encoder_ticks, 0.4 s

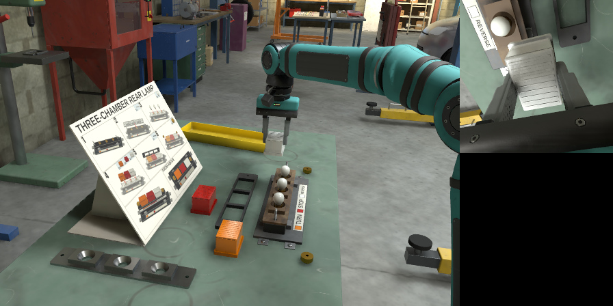R joints 72 9 87 0 84 41, 270 -654 134, 0 1 -100, 92 -39 0, 45. Camera 604 386 546, -18 -90 -39, -98 18 3
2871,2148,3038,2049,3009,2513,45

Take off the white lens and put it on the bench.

2878,2244,2996,2049,2952,2507,35
